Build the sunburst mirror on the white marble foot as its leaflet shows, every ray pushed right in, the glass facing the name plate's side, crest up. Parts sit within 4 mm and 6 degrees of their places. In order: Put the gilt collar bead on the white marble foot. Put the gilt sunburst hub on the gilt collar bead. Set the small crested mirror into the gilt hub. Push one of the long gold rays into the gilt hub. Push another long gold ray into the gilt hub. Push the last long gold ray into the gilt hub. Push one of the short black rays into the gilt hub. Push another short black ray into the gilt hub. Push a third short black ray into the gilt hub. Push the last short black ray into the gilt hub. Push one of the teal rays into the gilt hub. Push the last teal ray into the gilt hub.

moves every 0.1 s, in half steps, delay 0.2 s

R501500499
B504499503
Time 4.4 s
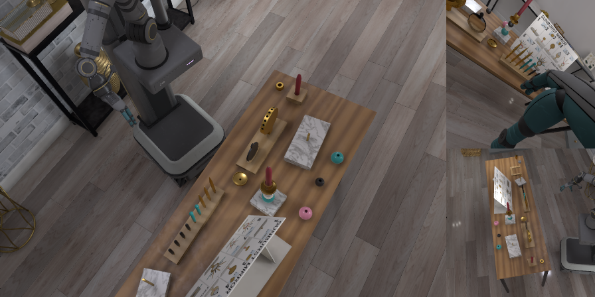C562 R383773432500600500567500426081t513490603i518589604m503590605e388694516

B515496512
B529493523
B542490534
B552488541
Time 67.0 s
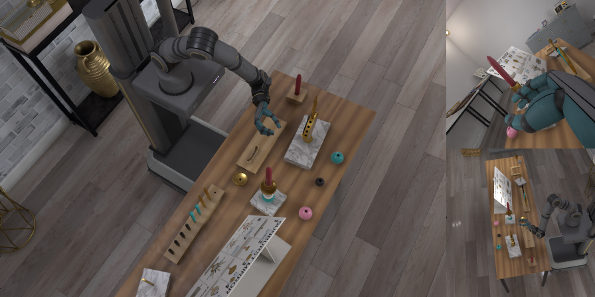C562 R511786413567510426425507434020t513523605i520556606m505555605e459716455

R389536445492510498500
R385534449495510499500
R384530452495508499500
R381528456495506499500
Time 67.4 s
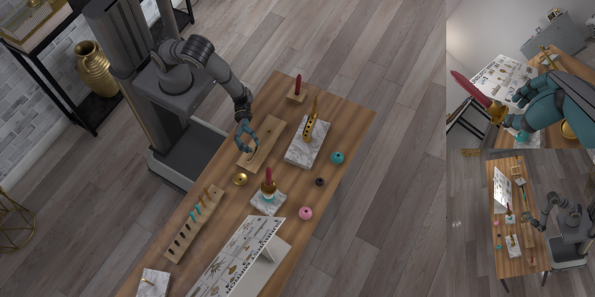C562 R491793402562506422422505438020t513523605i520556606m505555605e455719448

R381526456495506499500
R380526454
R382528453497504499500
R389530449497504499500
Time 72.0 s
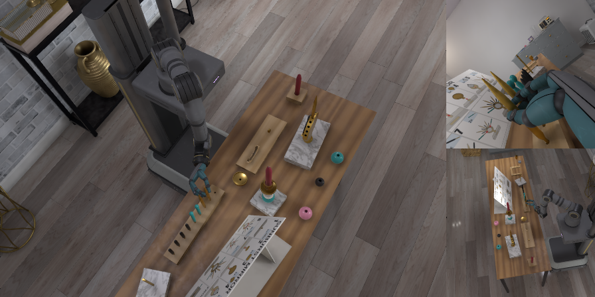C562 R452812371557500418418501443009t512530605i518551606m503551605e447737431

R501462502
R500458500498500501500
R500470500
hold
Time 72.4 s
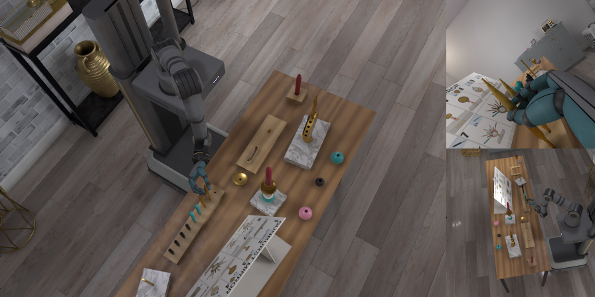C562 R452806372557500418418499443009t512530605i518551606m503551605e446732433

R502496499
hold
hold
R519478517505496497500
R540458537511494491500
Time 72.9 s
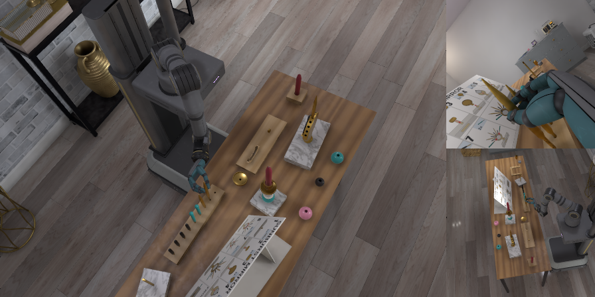C562 R453804371557499418418499443009t512530605i518551606m503551605e446730434

R565448555516492488500
R580456565518490487500
R592462567516490488500
R598468565516488488500
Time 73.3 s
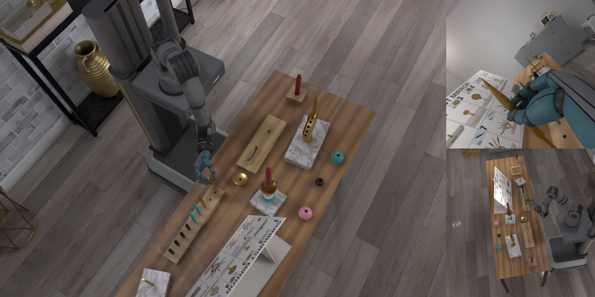C562 R461797379560502420420508440009t512530605i518551606m503551605e446722439

R603470558517488485500
R605470549519486484500
R608466539519484482500
R609462529519482482500
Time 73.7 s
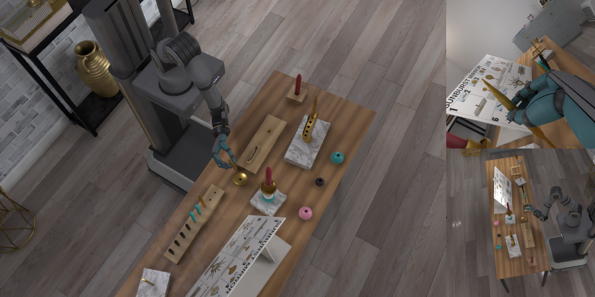C562 R482791391567505426427523436009t512530605i518551606m503551605e447711451

R610454517521480481500
R609450508521480481500
R605442506519478482500
R603440509518478483500
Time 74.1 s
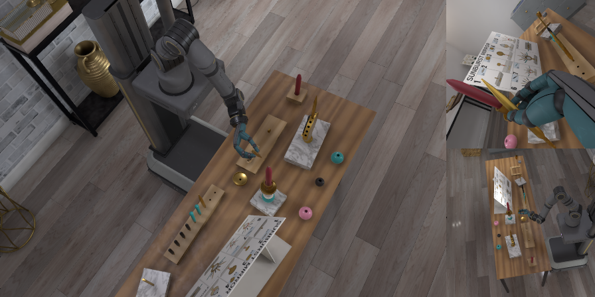C562 R502783396576506435439540432009t512530605i518551606m503551605e445706458

R602440519514478485500
R601444529512480486500
R596456541511482487500
R590470547509484488500
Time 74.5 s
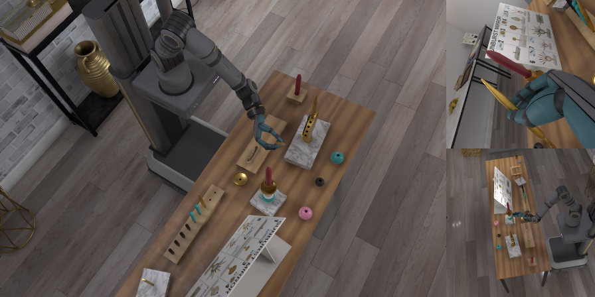C562 R522772399584503446453553429009t512530605i518551606m503551605e444703462

R573492541507488491500
R555508530506490494500
R531512517
hold
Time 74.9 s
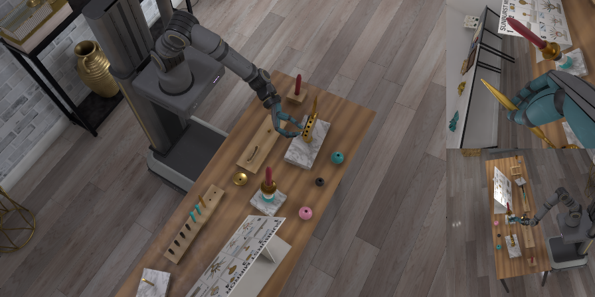C562 R537769407588501453462559429009t512530605i518551606m503551605e448705462

hold
hold
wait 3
R498498497
hold
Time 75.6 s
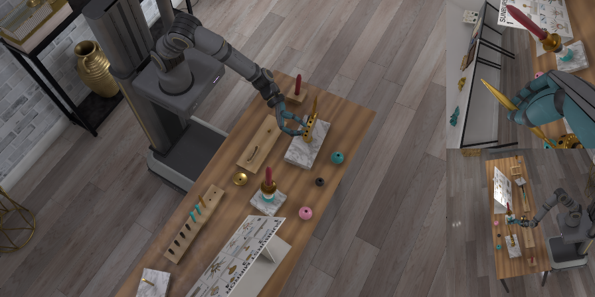C562 R538770408589500454463560429009t512530605i518551606m503551605e449706461

hold
hold
R502504503499498498500e499504491
R504508507501498497500
R504512507
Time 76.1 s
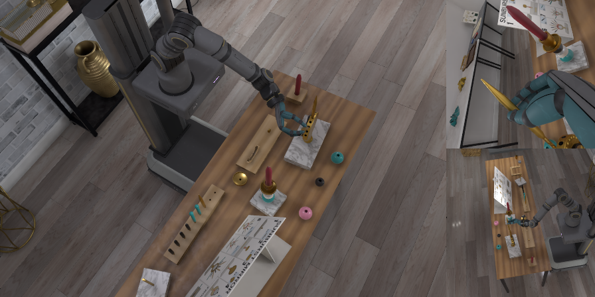C562 R538770408589500454463559429009t512530605i518551606m503551605e449706461

R503510505
R503510505
R502510508
R503514510
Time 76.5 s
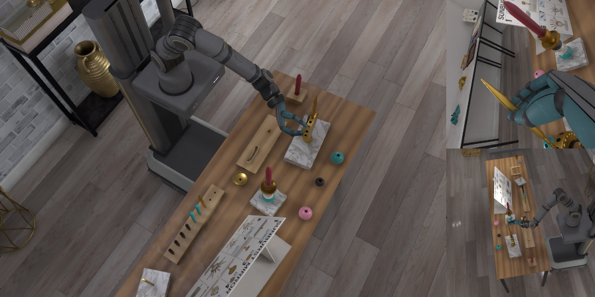C562 R539772409589500455464560429009t512530605i518551606m503551605e450707460

R504518511
R507520512
R507520512
R506518510500502500500
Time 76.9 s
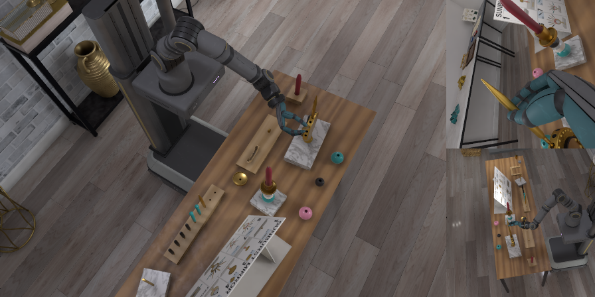C562 R539775411589500455464560428009t512530605i518551606m503551605e452708459

R503514510
hold
hold
hold
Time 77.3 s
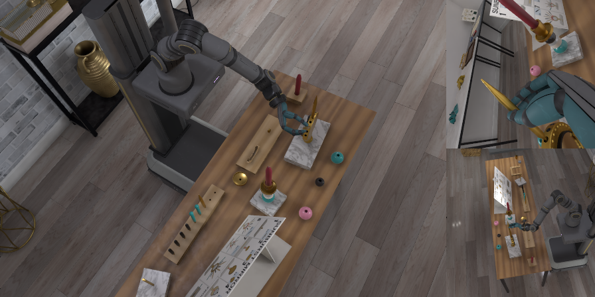C562 R541778413589499454464560429009t512530605i518551606m503551605e454710459

hold
hold
R500502500
hold
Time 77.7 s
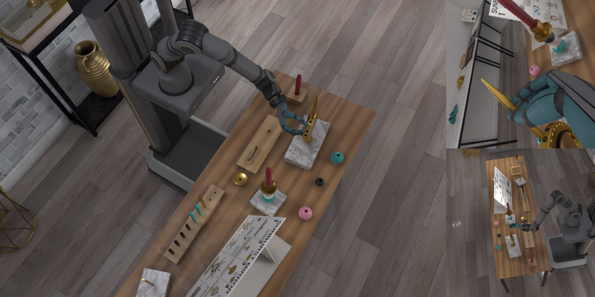C562 R540778414589499454464560429009t512530605i518551606m503551605e454710459

hold
R502500499
hold
hold
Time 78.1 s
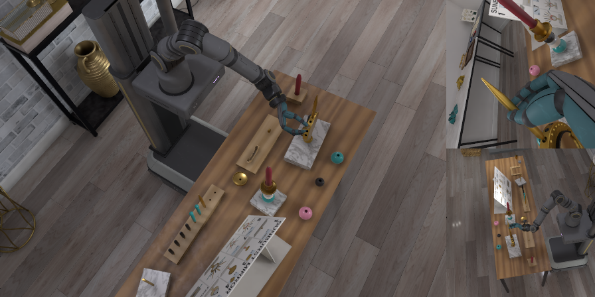C562 R540778414589499454464560429009t512530605i518551606m503551605e454710459

R500500500
hold
Rt500503500i500499500m500499500
R498500501t500499500i500499500m500499500
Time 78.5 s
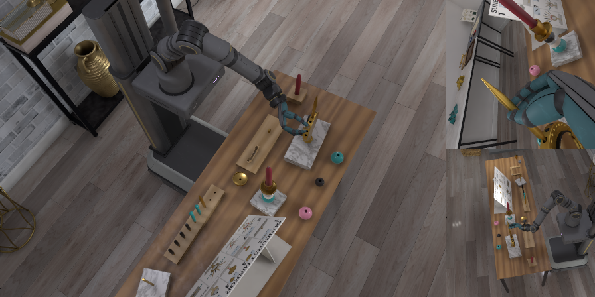C562 R541778414589499454464560429009t512530605i518551606m503551605e454710459

R497502499i500501500m500501500
Rt500498500i500502500m500502500
Rt500498500i500503500m500503500
R498500497t500497500i500503500m500503500
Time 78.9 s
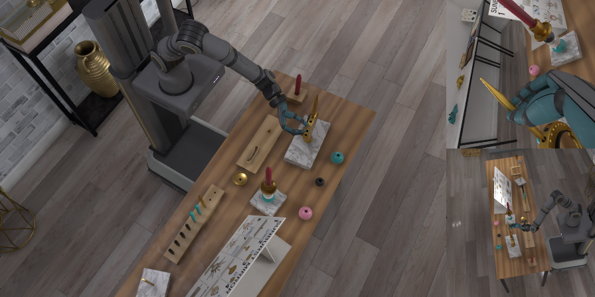C562 R540778414589500454464560429011t512528605i518552606m503552605e454710459

R495500499t500494500i500504500m501504500
R488500503t500496499i501502499m501502500
R480498509i501500499m502500500
R468498516
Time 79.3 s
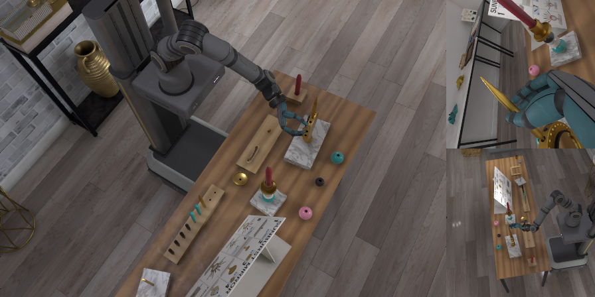C562 R540779414589500454464560429019t512524605i518556606m504556605e453710459

R450500513497502502500
R427506506494506506500i501500500
R409510484490510511500
R402516455488514514500
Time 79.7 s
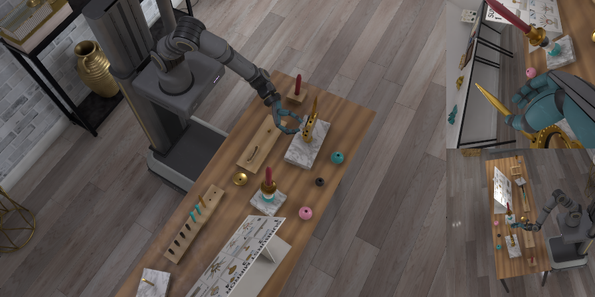C562 R533779416589500454463559428020t512523605i519555605m505555605e450706461

R401522430486516515500
R406526418484516516500
R405526417484516516500
R401528421483516515500
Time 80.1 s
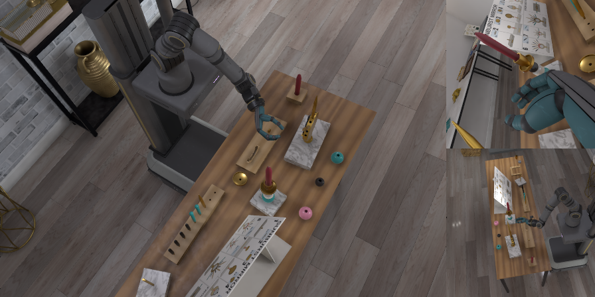C562 R515782408584503446452549427019t512523604i520555605m505555605e446705460

R398528428483516515500
R393530435483516515500
R388528443483516515500
R386530451482514513500
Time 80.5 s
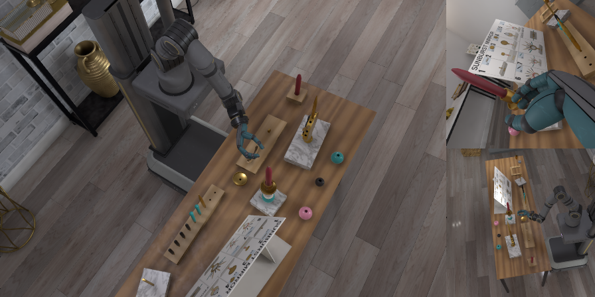C562 R496787393578505438441536428019t512523604i520555605m505555605e445708454

R382532458484514512500
R382532460484514512500
R381534463485512511500e479538448
R380536466485512511500
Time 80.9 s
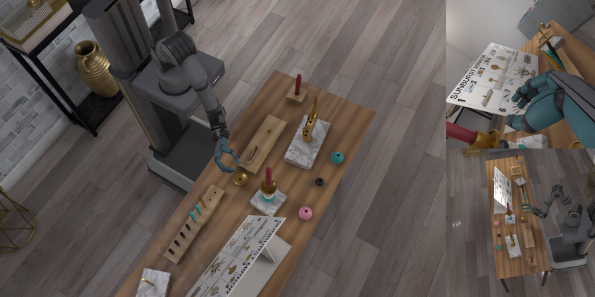C562 R474793384572504431432523431019t512523604i520555605m505555605e443713446

R383540467485512511500
R389544465485512511500
R412546464485512511500
R441546467487512510500
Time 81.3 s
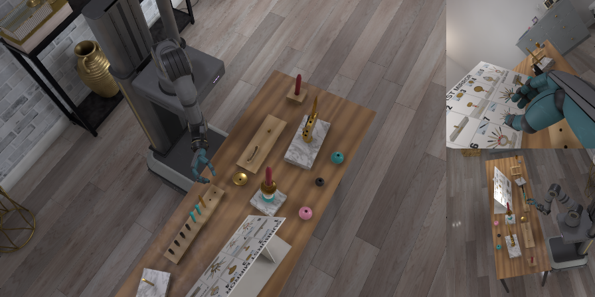C562 R452800378566502425425511434019t512523604i520555605m505555605e439723436

R471536475490508506500
R490520487
hold
R500500500
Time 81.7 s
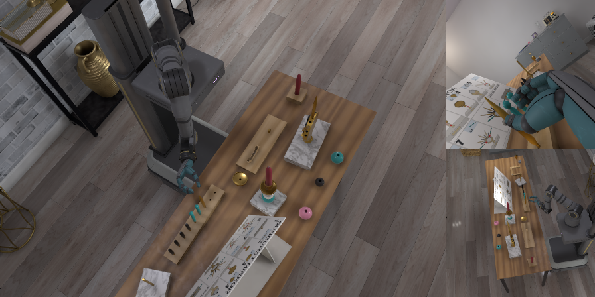C562 R442807372562499421421502438019t512523604i520555605m505555605e438733430

hold
hold
R513512483501502502500
R523524468
R529528462503502501500
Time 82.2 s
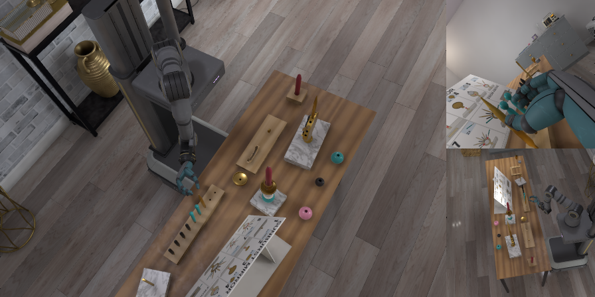C562 R441808372561499421421502439019t512523604i520555605m505555605e438733430

R526522466
R520512474
R513504483
hold
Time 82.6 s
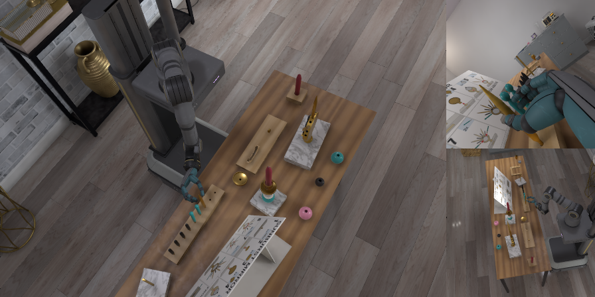C562 R446812365561500420420502439019t512523604i520555605m505555605e440737428

hold
hold
Rt500502500i499499500m499498500
hold
Rm499498500
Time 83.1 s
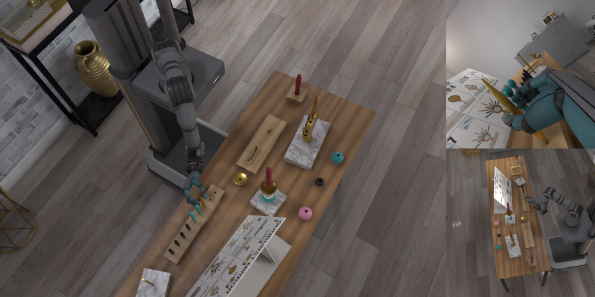C562 R447813364561501420420502439017t512525604i519554605m505553605e440737428

Rt500502500i499499500m499498500
Rt500502500i499499500m499498499
Rt500502500i499498500m499497499
Rt500502500
Rt500502500m500498500
Rt500503500i500498500m500498500
hold
Rt500503500m500497499
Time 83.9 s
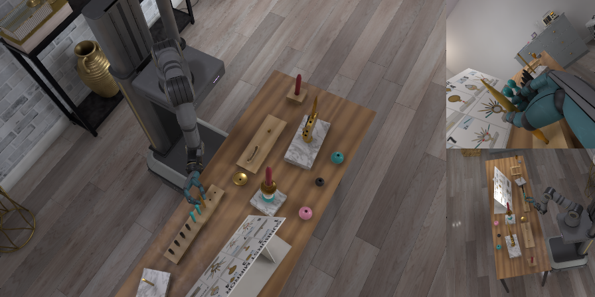C562 R447813364561501420420502439011t513528605i518552605m503550605e440737428

Rt499504499i500498500
hold
hold
R503496501498500501500
R503492501497500502500
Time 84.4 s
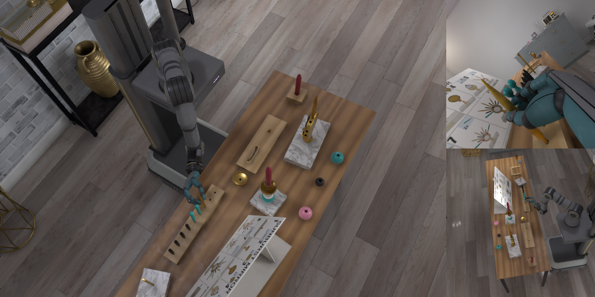C562 R447813364561501420420502439009t512529605i518550605m503550605e440737428

R503482501
R501472502
R501462502498500501500
R500460500
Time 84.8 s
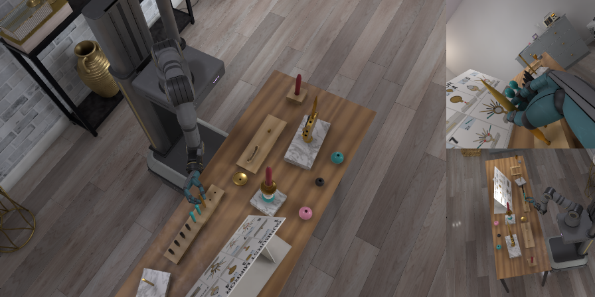C562 R448811364561500420420501439009t512529605i518550605m503550605e440735429

R500470500
hold
hold
hold
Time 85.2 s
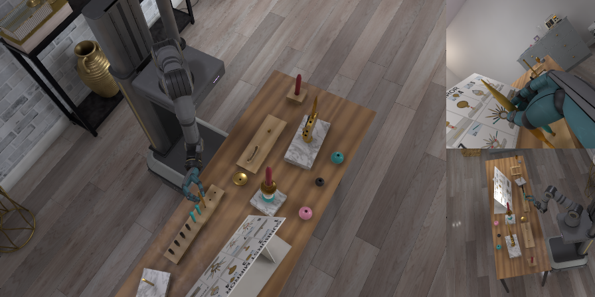C562 R448804364561500420420500439009t512529605i518550605m503550605e440730431

R523476512499496505500
R546454527497492511500
R573446545495490515500
R589456557495488515500
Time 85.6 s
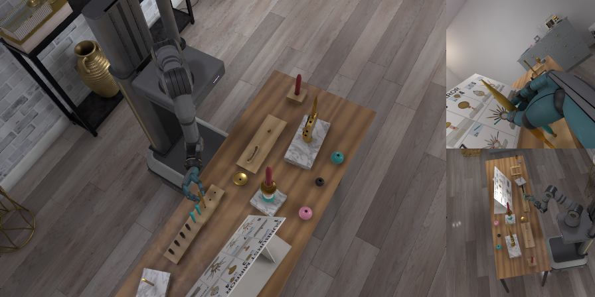C562 R450802365562501421421499438009t512529605i518550605m503550605e441727434

R597466563494488513500
R601472566494488513500
R600474569493488511500
R600474571493488511500
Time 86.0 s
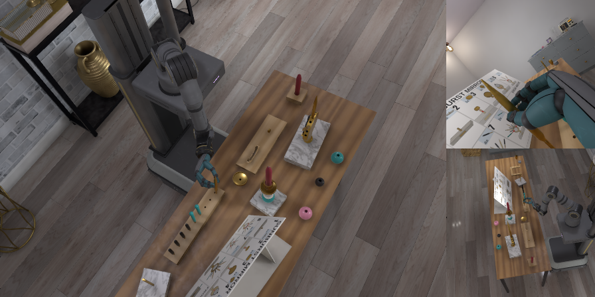C562 R466794376567504426426489433009t512529605i518550605m503550605e447721441

R596472573490488511500
R595472574490486511500
R593470575490486511500
R589468577489486509500
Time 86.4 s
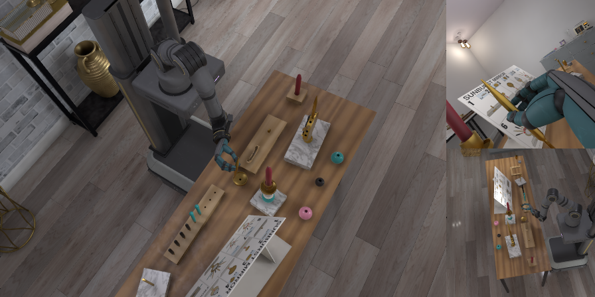C562 R485789389572506431433481429009t512529605i518550605m503550605e453718447

R589466580487486510500
R587464581486486508500
R585460582486488508500
R582462581486488508500
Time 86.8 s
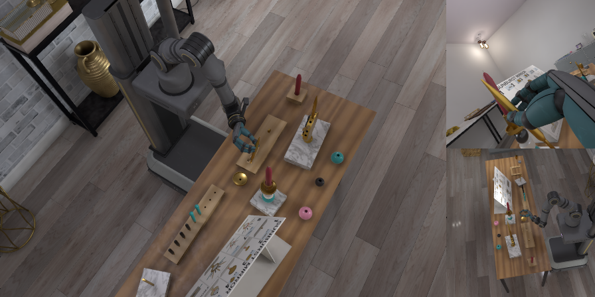C562 R502783404577506437441471425009t512529605i518550605m503550605e458716455

R582462581485488506500
R582462581487488505500
R584464583486488504500
R584466583486488504500
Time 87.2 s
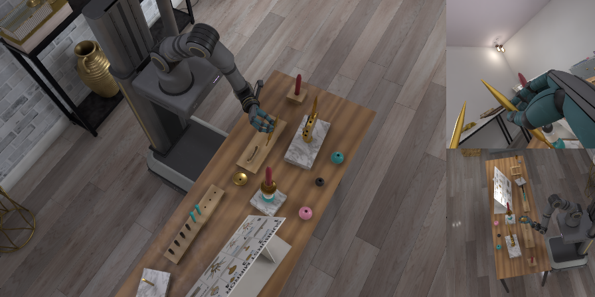C562 R517776420582504442448461424009t512529605i518550605m503549605e463715462

R585468582484488505500
R587472581486490504500
R590476579486490504500
R591480576486490504500
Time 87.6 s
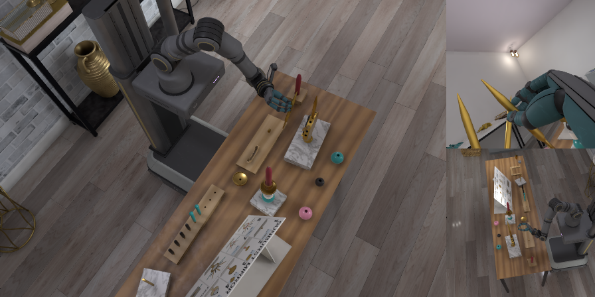C562 R534770436585502448455453424009t512529605i518550605m503549605e468717469

R593488571484490505500
R591498560484490505500
R575512537486490504500
R555520514488492503500
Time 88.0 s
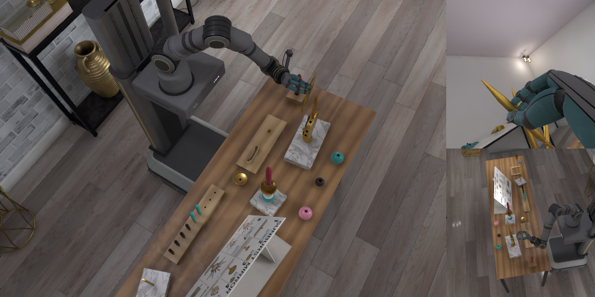C562 R551767450588499453460445427009t512529605i518550605m503549605e475724475

R530516499491494501500
R511508496
hold
hold
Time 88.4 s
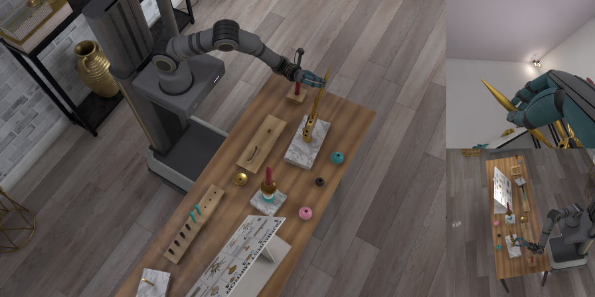C562 R561770453590497456464439429009t512529605i518550605m503549605e479730477

hold
hold
hold
R498498497
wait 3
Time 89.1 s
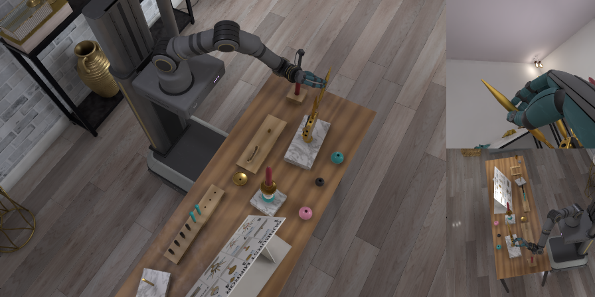C562 R561770453590497457464439429009t512529605i518550605m503549605e478730477

R496504493
R494510490
R493512488
R494510490
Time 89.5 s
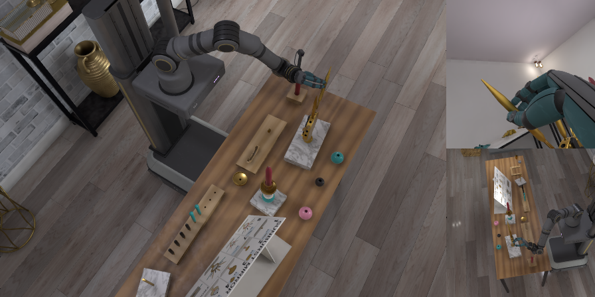C562 R560770452590497457464439429009t512529605i518550605m503549605e479730476

R495508491
R495510491
R494514490
R493518488
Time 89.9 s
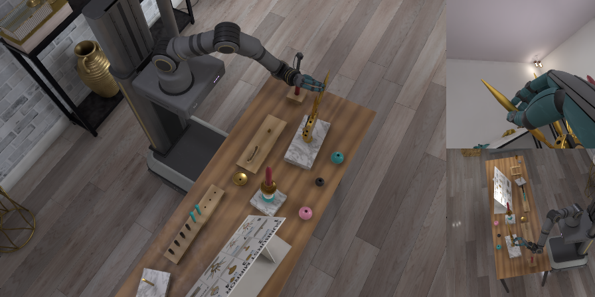C562 R559773451590497457464439429009t512529605i518550605m503549605e479731476

R494520485
R494520485
R494516485
R496514489
